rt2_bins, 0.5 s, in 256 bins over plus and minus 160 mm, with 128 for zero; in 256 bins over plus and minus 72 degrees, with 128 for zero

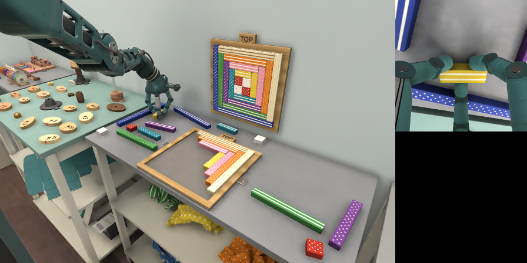R 402 487 19, 0 -1 -100, -97 -23 0, 27, tips 0 -21 151, 18 10 151, -21 12 152. Base. Camera 216 -421 472, 31 80 -52, 93 -38 -3

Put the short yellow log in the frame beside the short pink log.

0 128 128 164 128 128 128 234 128 128 128 128 128 128 128 128 128 128 128 128
